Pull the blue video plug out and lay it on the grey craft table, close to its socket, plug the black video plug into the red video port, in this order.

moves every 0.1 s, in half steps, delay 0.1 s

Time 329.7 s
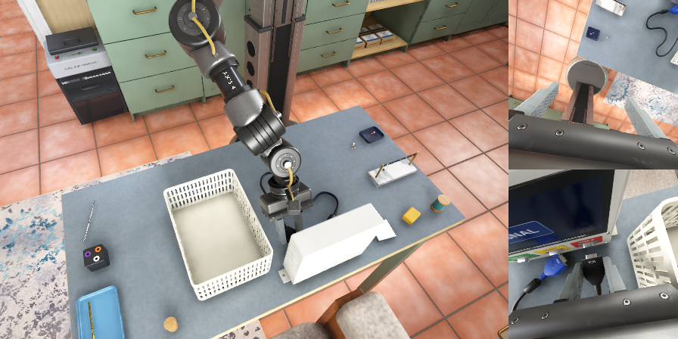C553 R532674330519588456408500460033e479581399 L582570450500600500415500448110e637472462

hold
R505500496
R508498491499498498500
R507498489
R505498490
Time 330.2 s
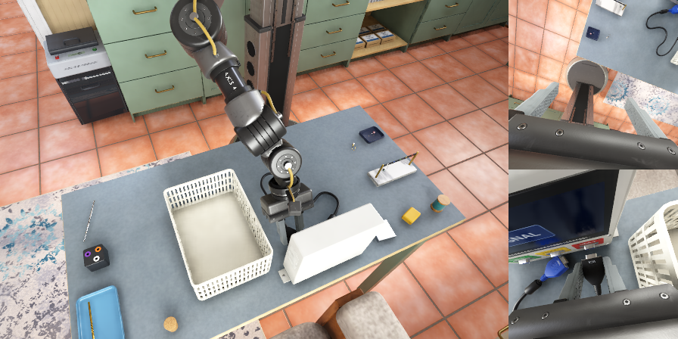C553 R533674328520587456409500460033e480581398 L582570450500600500415500448110e637472462

R504500493
R504498493
R502498493
R506498492
R507498488
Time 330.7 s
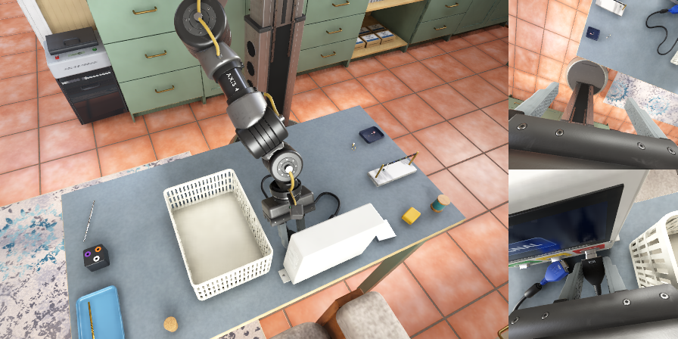C553 R534674327520588456409500459033e483581397 L582570450500600500415500448110e637472462

R508496485498502499500
R509496481495500497500
R510496478
R510494478
R510494478500502500500
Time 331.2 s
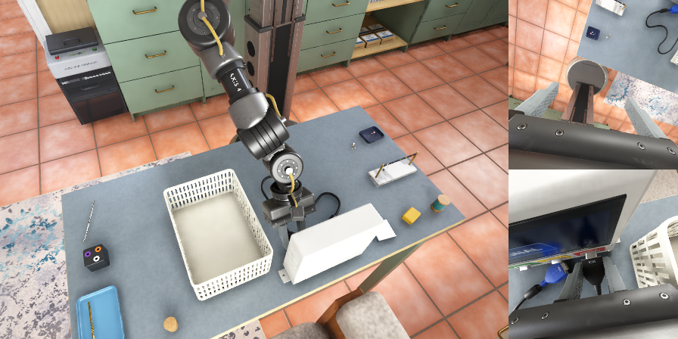C553 R534674326520588456409500459033e485581397 L582570450500600500415500448110e636472462

R512494478498504499500
R511494480495506497500
R511494482493504496500
R509494481494500495500
hold
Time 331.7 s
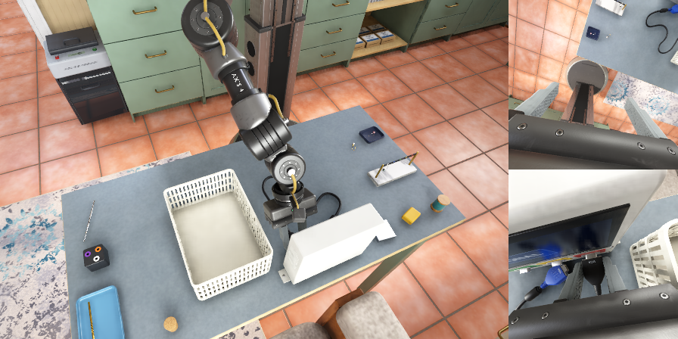C553 R534674325519588456408500460033e486581397 L582570450500600500415500448110e636472462

hold
hold
R506496492496502499500
R500498500498500499500
R499498504498500499500
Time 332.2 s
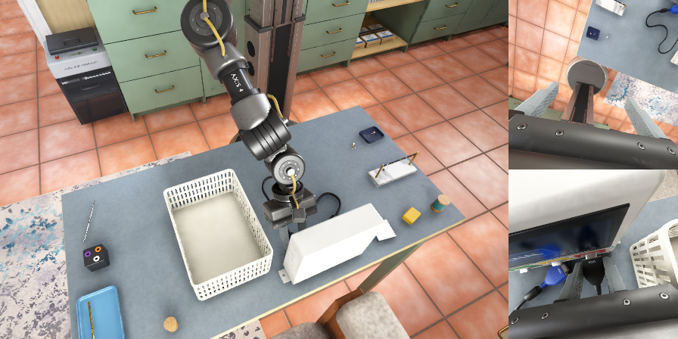C553 R534674325519588456408500460033e485581397 L582570450500600500415500448110e637472462

R500498506
R500498506
hold
R497498505
hold
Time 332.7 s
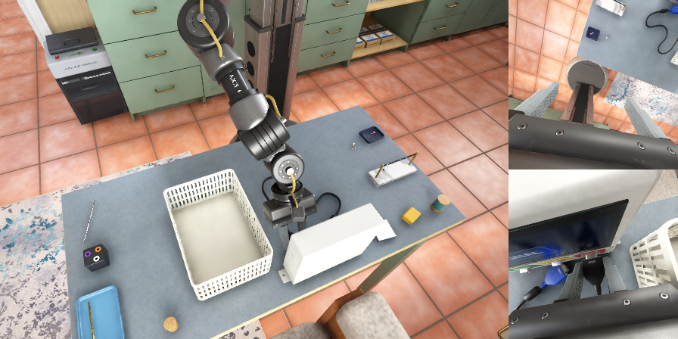C553 R534674325520587455409500460033e484581397 L582570449500600500415500448110e637472462

hold
R501498502
hold
hold
R499498502
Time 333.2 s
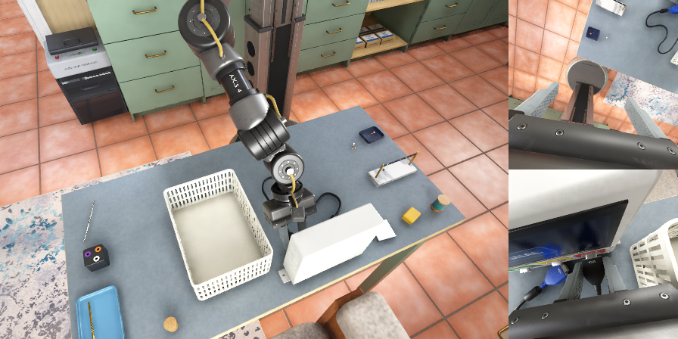C553 R534674325520587455409500460033e484581397 L582570450500600500415500448110e637472462

R499498502500500500525
hold
hold
hold
hold
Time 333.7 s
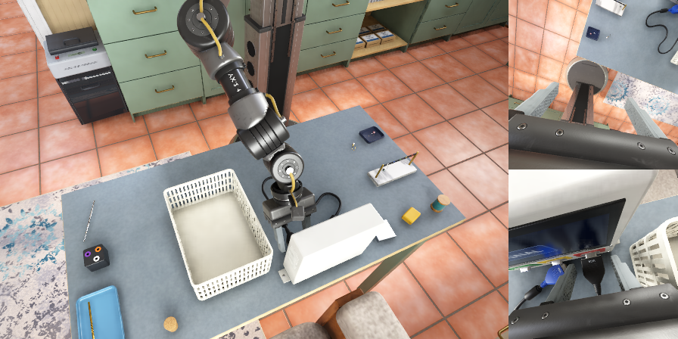C553 R534674326520587455409500460058e484581397 L582570450500600500415500448110e637472462

R502500499
R499492504
R496474514
R487452527
R481428541
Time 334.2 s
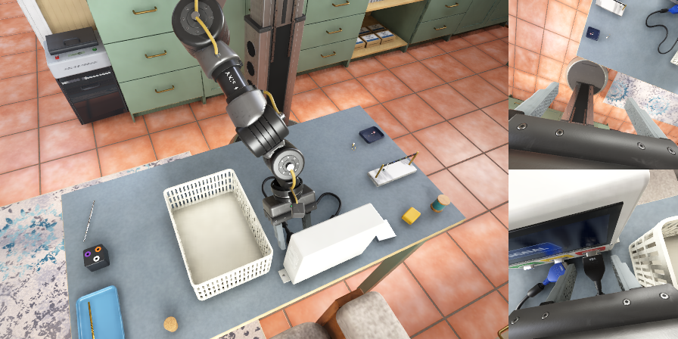C553 R533669328520587455408500460058e478580398 L583570450500600500415500448110e637472462

R476416551
R472412559
R472420559
R476434551e442462503
R484454536
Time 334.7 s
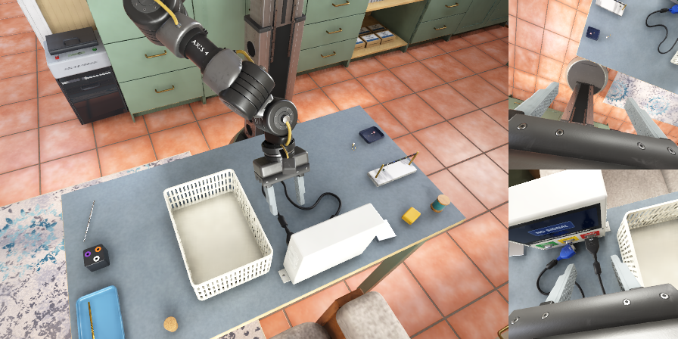C553 R527650341520587455408500460058e458572400 L582570450500600500415500448110e637472462

R491476519
hold
R500500500
hold
hold
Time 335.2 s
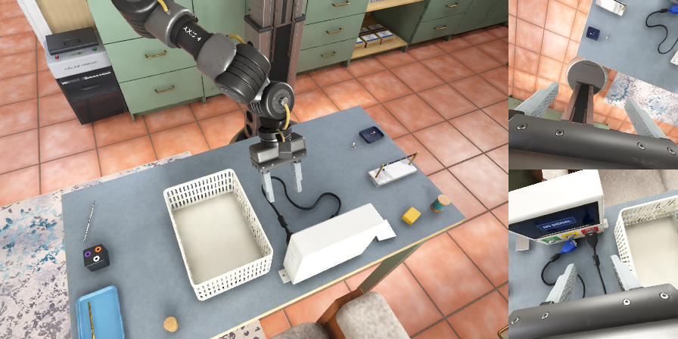C553 R526647343520587455409500460058e456569400 L582570450500600500415500448110e637472462

hold
hold
R502500499
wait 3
R501498502
R502498501
R500498500
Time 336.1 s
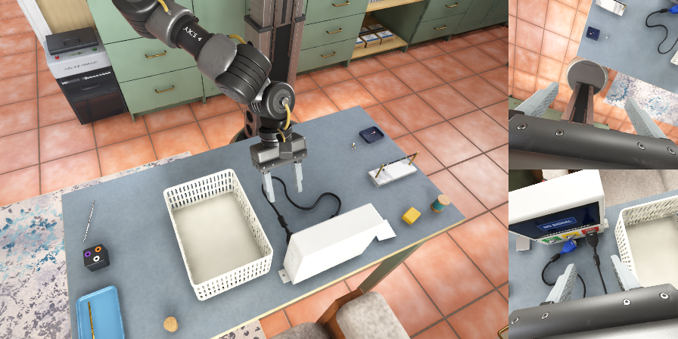C553 R526647344520587455409500460058e456569400 L582570450500600500415500448110e637472462

R500500500
hold
hold
hold
hold
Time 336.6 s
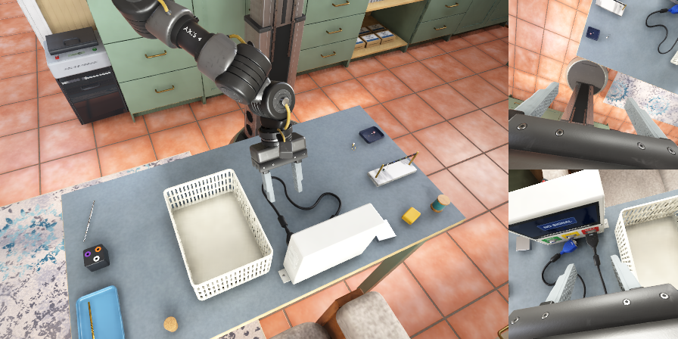C553 R526647343520587455409500460058e456569400 L582570450500600500415500448110e637472462

hold
hold
hold
hold
hold
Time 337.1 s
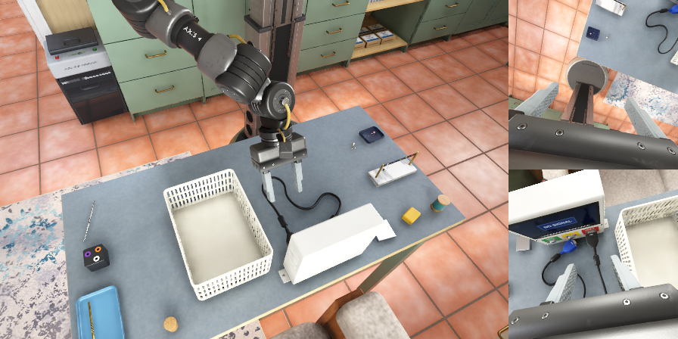C553 R526647344520587455409500460058e456569400 L582570450500600500415500448110e637472462

done
